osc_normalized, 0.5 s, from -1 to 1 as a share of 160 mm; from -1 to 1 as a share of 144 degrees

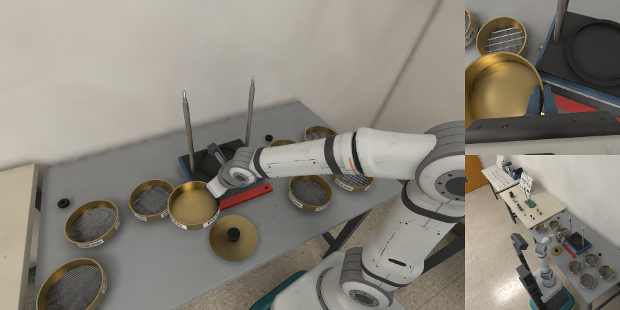R 486 214 877, 50 17 -85, 31 -95 -1, 5. Base. Camera 68 422 1489, 59 -40 -70, -53 -85 3

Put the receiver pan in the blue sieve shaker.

[0.073, -0.472, 0.053, 0.000, 0.003, -0.140, 1.00, 0.000, 0.000, 0.000]
